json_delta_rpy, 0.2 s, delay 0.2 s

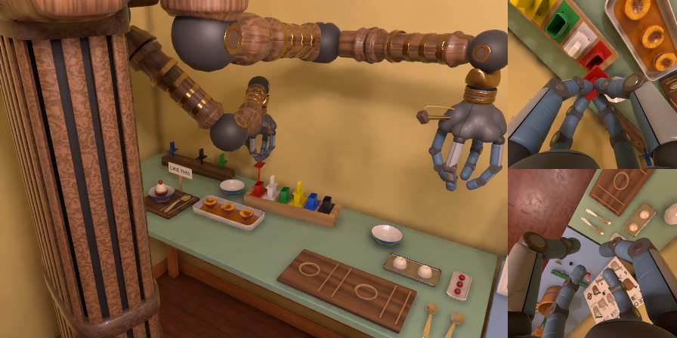R 554 -548 470, 0 0 -100, 100 9 0, 55, tips 0 -37 179, 27 0 179, 0 37 179, -27 0 179. L 644 262 219, 6 2 -100, -90 -44 -6, 17, tips 0 18 178, 12 0 178, -1 -18 179, -12 0 178. Base. Camera -351 -918 898, 57 70 -43, 78 -63 1

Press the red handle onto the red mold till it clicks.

{"left": {"grip": 0.01}}
